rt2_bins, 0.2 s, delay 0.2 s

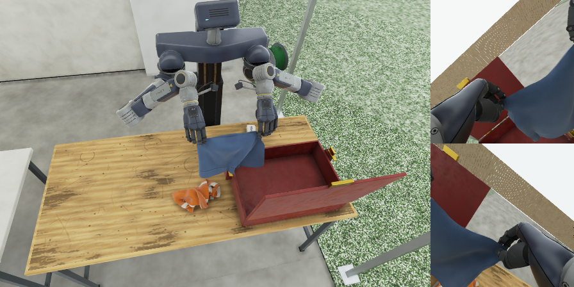R 502 -122 459, 25 7 -96, 96 5 26, 0, tips 20 45 121, 23 61 126, 5 57 125, -12 51 122, -27 53 110. L 500 120 458, 26 -2 -97, -96 9 -26, 0, tips 14 -57 117, 24 -62 126, 4 -51 122, -13 -52 122, -28 -54 109. Base. Camera 1126 -190 1262, -59 12 -80, 16 99 3

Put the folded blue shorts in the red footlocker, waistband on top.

0 128 128 128 128 128 128 255 128 128 128 128 128 128 128 128 128 128 128 128 128 128 128 128 128 128 128 128 128 255 128 128 128 128 128 128 128 128 128 128 128 128 128 128 128 125 167 133
